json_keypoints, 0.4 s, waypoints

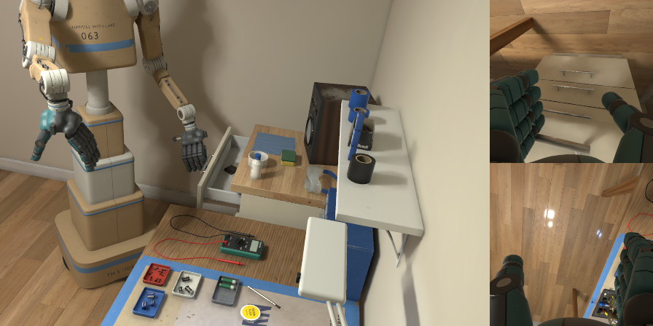R 701 -343 1130, 0 0 -100, 54 84 0, 156, tips 0 -96 181, 43 93 184, 14 93 184, -14 93 184, -43 93 184. L 343 392 715, 44 10 -89, -64 74 -22, 101, tips 0 65 181, 43 -61 183, 14 -61 183, -14 -61 183, -43 -61 183. Camera 2114 -657 1973, -69 51 -52, 55 83 9
{"right": {"points": [701.6, -343.5, 1250.2, 653.3, -417.3, 1130.2, 748.8, -269.0, 1130.2], "thumb": [0.0, -95.8, 180.6], "index": [42.7, 92.9, 183.6], "middle": [14.2, 92.9, 183.6], "ring": [-14.2, 92.9, 183.6], "little": [-42.7, 92.9, 183.6]}, "left": {"points": [291.0, 379.9, 822.5, 304.9, 436.8, 701.7, 381.7, 348.0, 728.8], "thumb": [0.0, 65.0, 180.6], "index": [42.7, -61.3, 183.4], "middle": [14.2, -61.3, 183.4], "ring": [-14.2, -61.3, 183.4], "little": [-42.7, -61.3, 183.4]}}

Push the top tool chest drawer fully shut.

{"right": {"points": [700.8, -342.8, 1250.0, 653.7, -417.6, 1130.1, 748.1, -268.5, 1129.9], "index": [42.7, 92.8, 183.7], "middle": [14.2, 92.8, 183.7], "ring": [-14.2, 92.8, 183.7], "little": [-42.7, 92.8, 183.7]}, "left": {"points": [355.5, 427.5, 824.8, 362.3, 501.6, 713.0, 444.6, 414.4, 725.2], "thumb": [0.0, 65.1, 180.6], "index": [42.7, -60.9, 183.4], "middle": [14.2, -60.9, 183.4], "ring": [-14.2, -60.9, 183.4], "little": [-42.7, -60.9, 183.4]}}
